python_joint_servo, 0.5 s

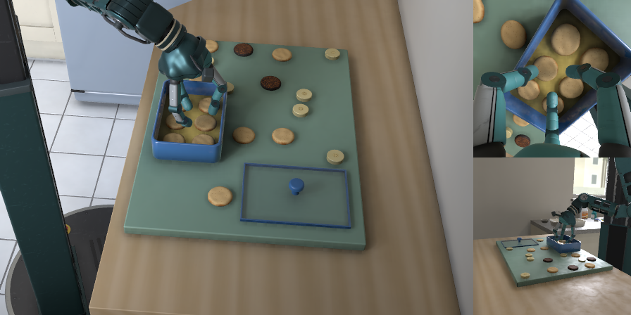R joints 69 -28 133 36 -68 122, 224 -183 974, 13 -19 -97, -95 27 -18, 47, tips 0 -32 153, 27 16 153, -28 16 153. Torso joints 836. Base. Camera -48 -1098 1829, 26 65 -72, 94 -33 4
arm.servo_j([1.200, -0.497, 2.324, 0.629, -1.187, 2.135])
arm.gripper.move(0.047)
arm.move_thumb(0.000, -0.032, 0.153)
arm.move_index(0.027, 0.016, 0.153)
arm.move_middle(-0.028, 0.016, 0.153)
torso.move(0.836)
base.move(0.000, 0.000, 0.000)

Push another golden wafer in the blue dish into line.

arm.servo_j([1.200, -0.504, 2.285, 0.642, -1.149, 2.104])
